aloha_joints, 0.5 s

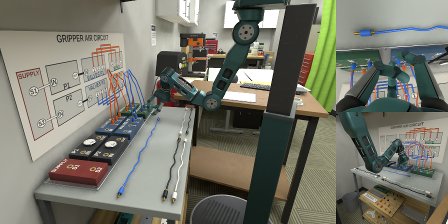R joints -20 13 111 -28 -110 -70, 508 124 937, 43 32 -84, 1 93 36, 27, tips 0 29 107, 15 9 153, -16 9 152. Torso joints 726. Base. Camera -162 966 1350, 52 -78 -36, -83 -56 0
[-0.343, 0.234, 1.941, -0.495, -1.922, -1.220, 0.18, 0.000, 0.029, 0.107, 0.015, 0.009, 0.153, -0.016, 0.009, 0.152, 0.726, 0.000, 0.000, 0.000]

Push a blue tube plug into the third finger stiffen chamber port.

[-0.521, 0.236, 1.862, -0.915, -1.822, -1.539, 0.18, 0.000, 0.029, 0.106, 0.016, 0.009, 0.153, -0.016, 0.009, 0.152, 0.726, 0.000, 0.000, 0.000]
